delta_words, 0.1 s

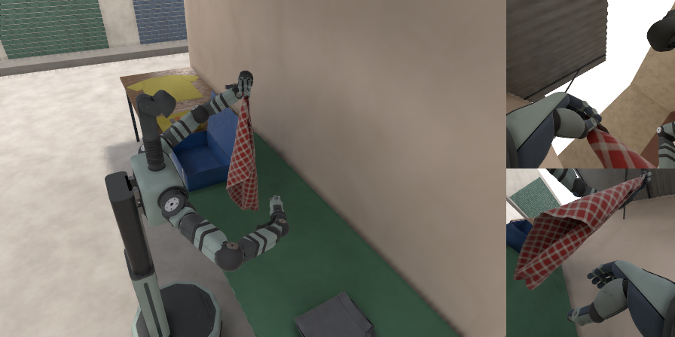R 103 1011 1069, -2 77 63, -2 -63 77, 59, tips 13 4 105, 18 75 106, 3 75 105, -11 76 102. L -32 566 1267, 3 48 -88, -1 88 48, 0, tips 12 -44 101, 20 -44 104, 3 -48 105, -11 -42 102. Base. Camera 1330, 1 59 80, 100 -2 0

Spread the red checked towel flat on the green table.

R right 0 open 1i500500500m500500500r500500500 Lt504483490i497512494m501508496r500500500 B500500500
